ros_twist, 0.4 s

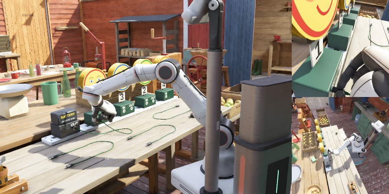R 704 322 46, 44 13 -89, 29 -96 0, 0, tips 22 52 155, 27 78 158, 10 64 89, -15 61 80, -31 59 73. Base. Camera -825 866 609, 84 -47 -26, -50 -87 -3

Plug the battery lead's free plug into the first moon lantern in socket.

twist: {linear: {x: 0.001, y: 0.000, z: -0.001}, angular: {x: 0.00, y: 0.00, z: 0.00}}
gripper: {position: 0.000}
thumb: {thumb_x: -0.007, thumb_y: -0.023, thumb_z: 0.017}
index: {index_x: -0.005, index_y: 0.022, index_z: 0.020}
middle: {middle_x: 0.000, middle_y: 0.000, middle_z: 0.000}
ring: {ring_x: 0.000, ring_y: 0.000, ring_z: 0.000}
little: {little_x: 0.000, little_y: 0.000, little_z: 0.000}
cmd_vel: {linear: {x: 0.000, y: 0.000}, angular: {z: 0.000}}
